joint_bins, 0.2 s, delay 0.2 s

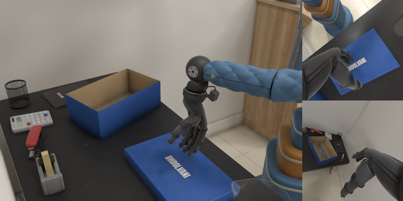R joints 120 18 -80 95 -102 97 -104, 511 -22 482, 0 0 -100, 100 0 0, 96, tips 17 -13 122, 29 106 123, 6 107 125, -18 107 121. L joints 37 67 -38 98 61 -84 -108, 472 520 113, 48 55 -69, 44 53 72, 71, tips 17 -3 124, 28 -90 125, 6 -90 124, -16 -90 121. Torso joints 353. Camera 338 1278 685, 24 -84 -49, -96 -26 -2

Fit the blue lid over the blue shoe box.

128 128 128 128 128 128 128 255 128 128 128 128 128 128 128 128 128 128 128 128 128 128 128 128 128 128 128 188 128 128 128 128 128 128 128 128 128 128 128 128 128
